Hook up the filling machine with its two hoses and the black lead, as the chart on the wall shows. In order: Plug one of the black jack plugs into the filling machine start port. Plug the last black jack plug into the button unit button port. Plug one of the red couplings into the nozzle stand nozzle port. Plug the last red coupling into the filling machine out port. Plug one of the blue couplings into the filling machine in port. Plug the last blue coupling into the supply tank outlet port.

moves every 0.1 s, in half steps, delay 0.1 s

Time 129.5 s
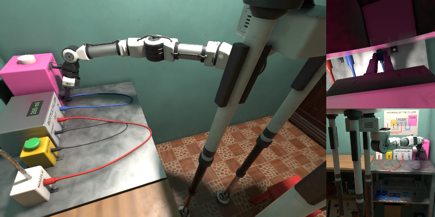C541 R381624414463592487467500595016e492560418

R486500493
R486500493498500505500
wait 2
R491500495
R497500497
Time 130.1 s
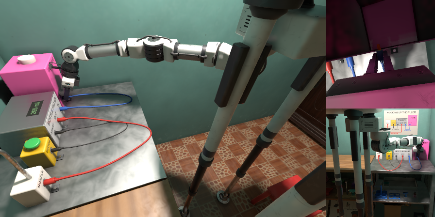C541 R381624414463592487468500595016e492560419

R501500497
R504500498
R504500498
hold
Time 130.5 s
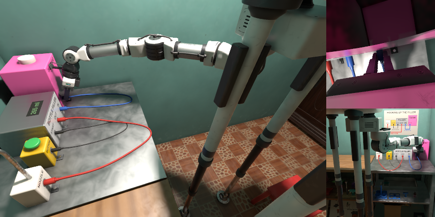C541 R381624414460591487468500595016e494560422

hold
R501500497499500498516
hold
R499500498
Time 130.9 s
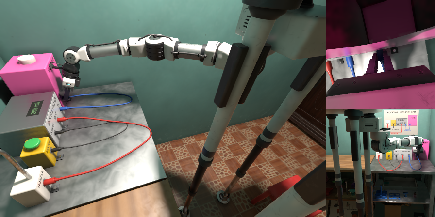C541 R381624414461591487468500595026e493560421

hold
R499500498
hold
hold
hold
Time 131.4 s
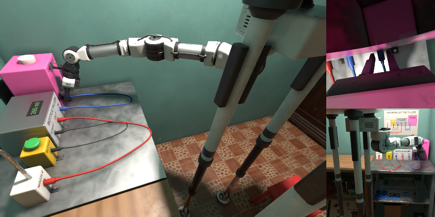C541 R381624414461591486468500595032e493560421

R508482503
R519462507e519468542
R530440513
R542432514
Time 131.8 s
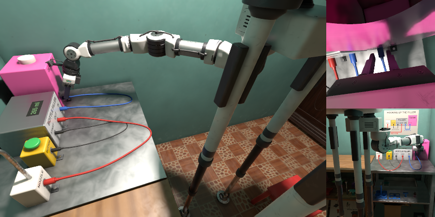C541 R384617415461591487468500595032e497554428

R552428518e545440570
R558430522
R558434522
R555442519
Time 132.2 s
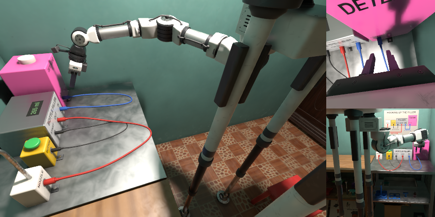C541 R395603419460591487468500595032e507543442

R544456515
R532468512
R515482504
R505494502
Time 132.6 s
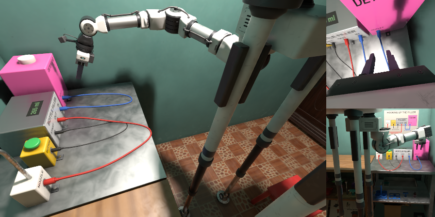C541 R402595421460591486468500595032e513538448

hold
hold
hold
hold
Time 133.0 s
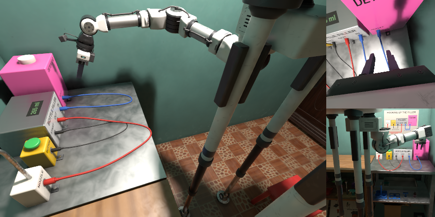C541 R403595421461591486468501595032e513538448

hold
hold
hold
hold
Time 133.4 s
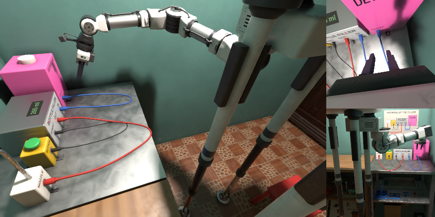C541 R403595421461591486468501595032e513538448

done
